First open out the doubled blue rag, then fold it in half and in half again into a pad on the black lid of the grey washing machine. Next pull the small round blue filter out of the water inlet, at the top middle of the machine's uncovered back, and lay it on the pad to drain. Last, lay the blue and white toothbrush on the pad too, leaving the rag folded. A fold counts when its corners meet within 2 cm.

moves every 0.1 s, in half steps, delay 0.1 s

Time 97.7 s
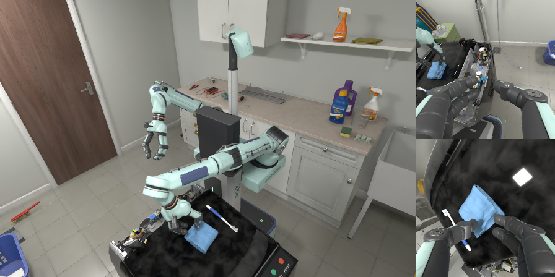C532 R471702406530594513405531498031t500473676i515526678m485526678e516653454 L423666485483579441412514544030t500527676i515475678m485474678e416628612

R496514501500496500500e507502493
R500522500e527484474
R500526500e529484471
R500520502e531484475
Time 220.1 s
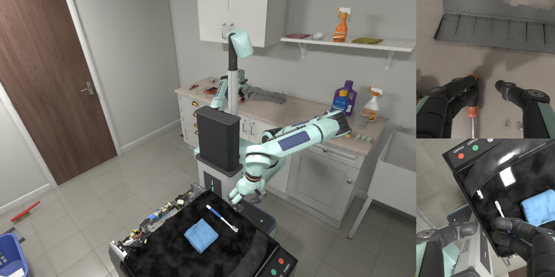C532 R531691421489599511405492471031t500472659i515526660m485525660e619615452 L583723799525591534584497446039t500532677i515469678m485471678e531649694

L484502511
L484502511
L484504511m500498501
L482506513
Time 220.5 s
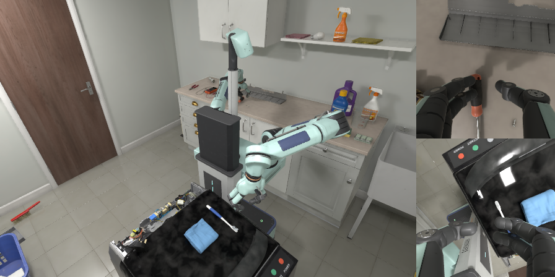C532 R531691421489599511405492471031t500472659i515526660m485525660e619615452 L580723801525591534584497446039t500532677i515469678m485470678e530651695

L484504511m500497501
L488496508m500498500
L491476505m500500499
L490458498498500502500m500501499
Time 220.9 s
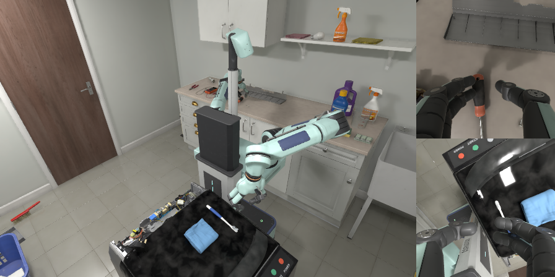C532 R531690421489599511405492471031t500472659i515526660m485525660e619615452 L576723803525591534584497446041t500532677i515469678m485468679e529654696

L482446489495500505500
L473446479492502511500m500501500
L473454479494502511500
L478468484495500507500
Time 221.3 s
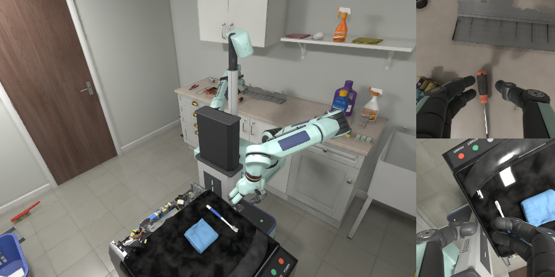C532 R531690421489599511405492471031t500472659i515526660m485525660e619615452 L573713801522593531584498445040t500532677i515469678m485469678e529651695

L488482490
hold
L500500500500500502500
hold
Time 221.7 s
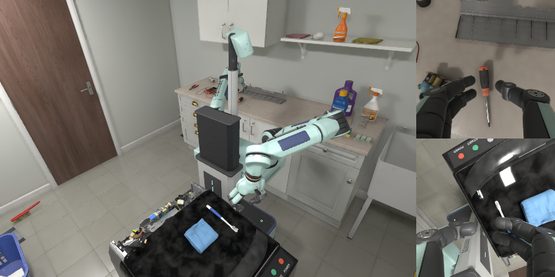C532 R531690421489599511405492471031t500472659i515526660m485525660e619615452 L570709799519594529584500445040t500532677i515469678m485469678e528648695

hold
hold
L498494486500504500500t500497500i500503500m500502500
L497488471500510500500t500494500i500506500m500505500
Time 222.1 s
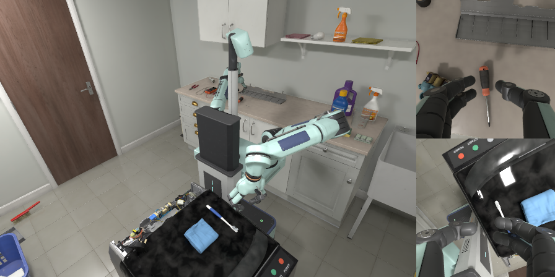C532 R531690421489599511405492471031t500472659i515526660m485525660e619615452 L570709799518594529584500445040t500532677i515469678m485469678e529649695

L496480463500512500500m500508500e463424481
L497478457500514500500t500494500i500506500m500505500
L497474447500518500500t500494500i500506500m500505500
L497470435498520500500t500498500i500501500m500501500
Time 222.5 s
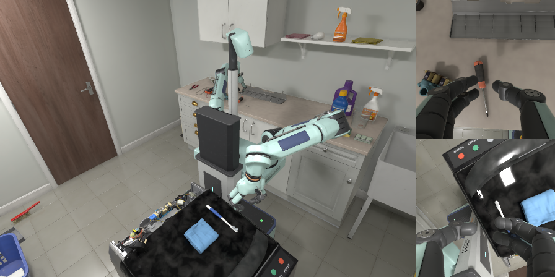C532 R531690421489599511405492471031t500472659i515526660m485525660e619615451 L569705790521594527578501437026t500525677i515476678m485476678e522633691

L496466428498522500500t500496498i500503499m500504499
L494462416498528500500t500499500i500502500m500502500
L493454399498534500500t500498500i500502500m500501500
L493446387498538500500t500496499i500503499m500502499
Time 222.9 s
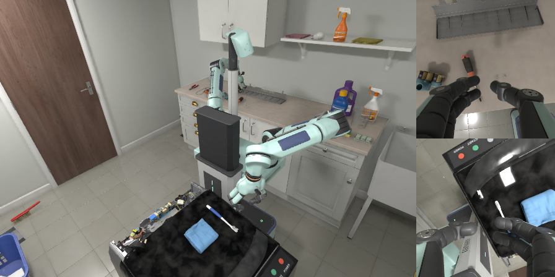C532 R531690422489599511405492471031t500472659i515526660m485525660e619615452 L569698774526594523565501424019t500521676i515479678m485479678e513616682

L495442379498540500500t500500501i500501500m500501500
L493442377498540500500t500501500m500501500
L493442375498542502500
L493442375496542501500
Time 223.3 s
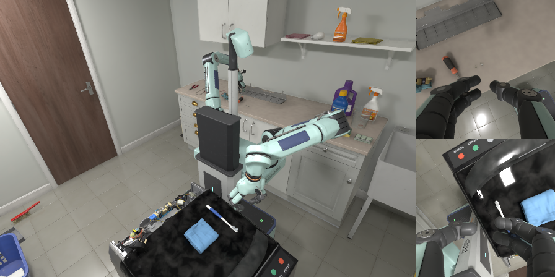C532 R531690421489599511405492471031t500472659i515526660m485525660e619615452 L567685748532594515541501409018t500520677i515480678m485480678e501600667

L495442377496542501500
L493442377496542501500
L493442377498542500500
L495442377498542500500
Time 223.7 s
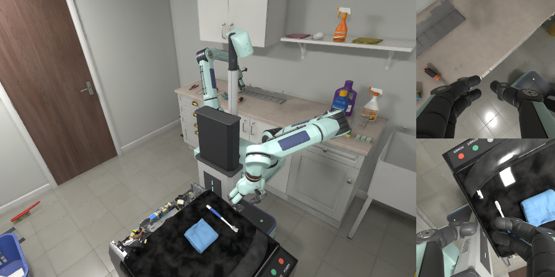C532 R531690421489599511405492471031t500472659i515526660m485525660e619615452 L566673721534594505512501401018t500521676i515480678m485480678e492589650

L497442378496542501500
L497442378496542501500
L495442377496540501500
L495440375498542500500
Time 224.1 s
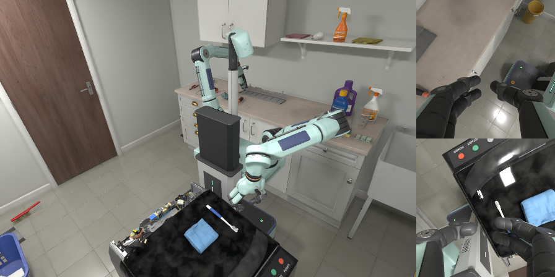C532 R531690421489599511405492471031t500472659i515526660m485525660e619615452 L565661695534594495482501402018t500521676i515480678m485480678e485583634

L495440375498542500500
L495440379498542502500
L490440381496542501500
L481440385496542499500e474498441
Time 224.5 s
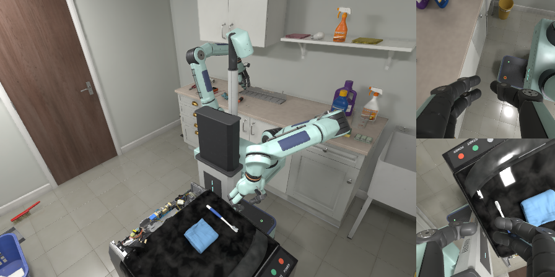C532 R531691421489599511405492471031t500472659i515526660m485525660e619615452 L563649669530594486454501411018t500521676i515480678m485480678e479580619

L471442387496540497500
L458444393497540495500
L448444400497542493500
L435444408497542493500
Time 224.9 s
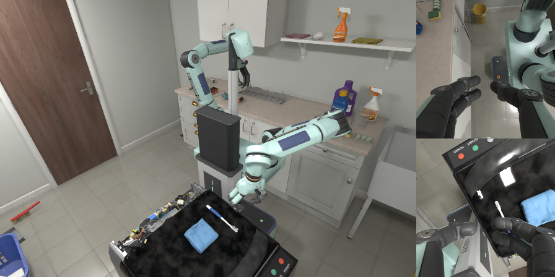C532 R531691421489599511405492471031t500472659i515526660m485525660e619615452 L556638645527593477430503429018t500521676i515480678m485480678e472581605

L424444412495540491500
L413446416495540491500
L404446420496540489500
L405448427496538489500
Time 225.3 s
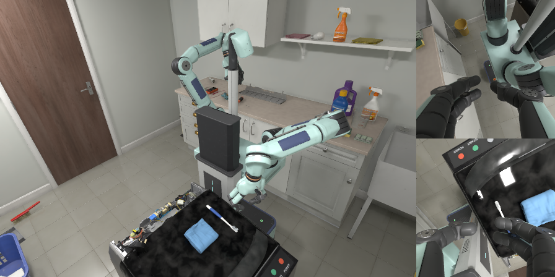C532 R531691421489599511405492471031t500472659i515526660m485525660e619615452 L539627626526591469413508452018t500521676i515480678m485480678e459586592

L410452434495536491500e434542495
L417456439497534493500e440540506
L428462445497530493500e443540523
L438468451497526493500
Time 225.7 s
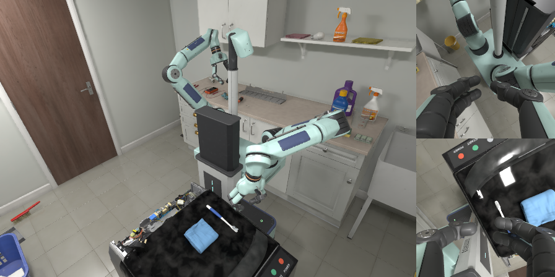C532 R531690421489599511405492471031t500472659i515526660m485525660e619615451 L520617612525589462405515474018t500521676i515480678m485480678e444596589

L441470455497524495500
L448476459497522495500
L457482464497520495500
L461486467497518495500
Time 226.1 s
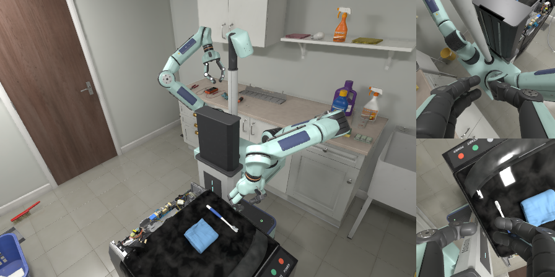C532 R531690421489599511405492471031t500472659i515526660m485525660e619615451 L509613603522588458403519489018t500521676i515480678m485480678e432605597

L463486467499518496500e473534574
L461488467499518496500e477534585
L452492459499522494500e479538584
L442494449499528494500e483540572
